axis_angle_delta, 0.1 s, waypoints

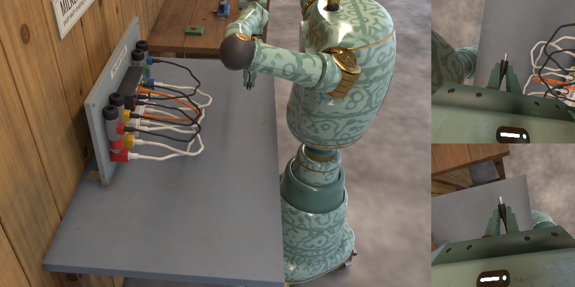R 304 -390 266, 1 -36 -93, -100 -1 0, 14. L 302 111 263, 0 36 -93, 100 0 0, 14. Base. Camera 326 1307 983, 5 -77 -64, -100 -8 1

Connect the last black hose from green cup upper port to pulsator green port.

right position: 0.2 -0.2 -0.1; rotation: 0.14 0.44 -0.89 0.6; gripper: 0.0
left position: 0.2 -0.1 0.0; rotation: 0.03 0.32 0.95 0.4; gripper: 0.0
base: 0.7 -0.6 0.1
